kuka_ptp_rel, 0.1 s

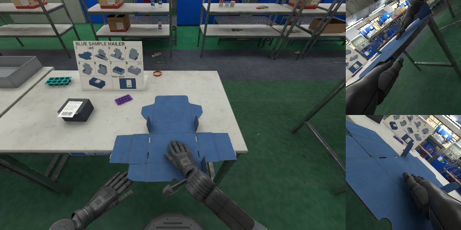R joints 2 19 -46 116 -15 -59 36, 358 -22 761, 23 8 -97, 91 32 24, 32, tips 56 104 74, 27 145 95, 4 157 98, -18 146 96, -40 123 85. L joints -41 12 12 120 70 -41 -67, 232 221 722, 28 -19 -94, -78 53 -34, 30, tips 55 -104 74, 27 -144 97, 5 -153 102, -18 -145 98, -40 -124 84. Torso joints 314. Base. Head 0 46. Camera 80 1 1404, 68 0 -73, 0 -100 0

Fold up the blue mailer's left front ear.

R: PTP_REL {A1 -0.07, A2 0.01, A3 -0.02, A4 -0.25, A5 -0.06, A6 0.28, A7 0.08}
R: GRIP(17.0)
R: SET_index({index_x 0.0, index_y 0.8, index_z -1.7})
R: SET_middle({middle_x 0.0, middle_y -0.8, middle_z 0.9})
L: PTP_REL {A1 0.21, A2 1.06, A3 0.93, A4 2.39, A5 -2.57, A6 -3.14, A7 4.48}
L: GRIP(29.3)
SET_torso({t1 1.4})
